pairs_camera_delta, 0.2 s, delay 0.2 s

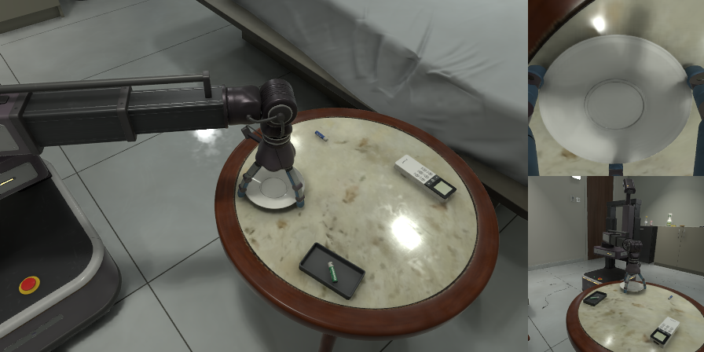R 25 21 931, 0 66 75, 95 -23 20, 142, tips 0 -83 146, 70 40 146, -69 40 147. Camera 1151, 1 -66 -75

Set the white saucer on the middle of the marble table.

position x=+0 y=-18 z=-20 rotation rx=+0.0 ry=+0.1 rz=+0.0 grip=-11 thumb thumb_x=+0 thumb_y=+9 thumb_z=+3 index index_x=-13 index_y=-7 index_z=+4 middle middle_x=+13 middle_y=-8 middle_z=+4
